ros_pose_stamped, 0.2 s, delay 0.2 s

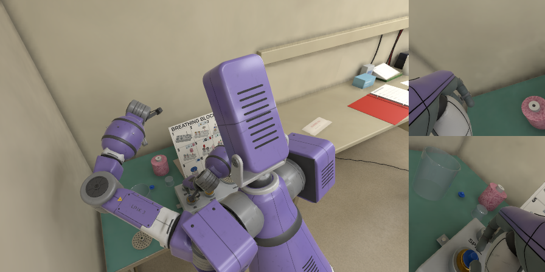R 391 20 82, 6 -3 -100, 100 0 6, 8, tips 17 29 107, 18 61 108, 7 44 65, -10 42 57. L 607 106 322, 0 0 -100, -100 -10 0, 35, tips 16 -11 115, 16 -79 111, 6 -44 74, -10 -40 66. Base. Camera -171 349 910, 63 -48 -61, -64 -76 -7
right_pose: {position: {x: 0.3914, y: 0.0197, z: 0.0818}, orientation: {x: 0.706, y: 0.708, z: 0.010, w: 0.032}}
right_gripper: {position: 0.0082}
right_thumb: {thumb_x: 0.0174, thumb_y: 0.0291, thumb_z: 0.1066}
right_index: {index_x: 0.0179, index_y: 0.0606, index_z: 0.1083}
right_middle: {middle_x: 0.0066, middle_y: 0.0441, middle_z: 0.0649}
right_ring: {ring_x: -0.0099, ring_y: 0.0419, ring_z: 0.0574}
left_pose: {position: {x: 0.6071, y: 0.1063, z: 0.3223}, orientation: {x: -0.741, y: 0.672, z: -0.001, w: 0.001}}
left_gripper: {position: 0.0352}
left_thumb: {thumb_x: 0.0157, thumb_y: -0.0112, thumb_z: 0.1155}
left_index: {index_x: 0.0161, index_y: -0.0789, index_z: 0.1112}
left_middle: {middle_x: 0.0064, middle_y: -0.0438, middle_z: 0.0743}
left_ring: {ring_x: -0.0101, ring_y: -0.0401, ring_z: 0.0660}
base: {forward: 0.0000, left: 0.0000, turn_left: 0.000}

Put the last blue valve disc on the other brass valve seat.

right_pose: {position: {x: 0.3966, y: 0.0113, z: 0.1027}, orientation: {x: 0.709, y: 0.704, z: 0.009, w: 0.032}}
right_gripper: {position: 0.0127}
right_thumb: {thumb_x: 0.0174, thumb_y: 0.0264, thumb_z: 0.1071}
right_index: {index_x: 0.0175, index_y: 0.0665, index_z: 0.1073}
right_middle: {middle_x: 0.0066, middle_y: 0.0437, middle_z: 0.0728}
right_ring: {ring_x: -0.0099, ring_y: 0.0404, ring_z: 0.0651}
left_pose: {position: {x: 0.6159, y: 0.1092, z: 0.2145}, orientation: {x: -0.774, y: 0.633, z: 0.000, w: 0.000}}
left_gripper: {position: 0.0171}
left_thumb: {thumb_x: 0.0169, thumb_y: -0.0248, thumb_z: 0.1066}
left_index: {index_x: 0.0170, index_y: -0.0693, index_z: 0.1078}
left_middle: {middle_x: 0.0064, middle_y: -0.0437, middle_z: 0.0750}
left_ring: {ring_x: -0.0100, ring_y: -0.0399, ring_z: 0.0661}
